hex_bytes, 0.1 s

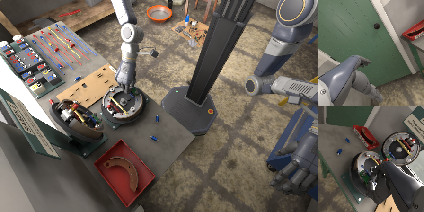R -120 579 405, 0 100 0, -35 0 -94, 3, tips 17 32 107, 19 57 108, 6 44 72, -10 40 63, -21 39 57. L 367 476 52, -17 96 -24, 56 29 77, 96, tips 15 12 123, 21 -106 124, 4 -106 125, -13 -107 122, -28 -104 102. Base. Camera 640, 2 88 48, 100 -2 0

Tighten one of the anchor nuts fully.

7FA7FE7FE8047FB984FFF7F3804802800800800800800800800800800800800800800800800800800800000800800800800800800800800800800800800800800800800800800
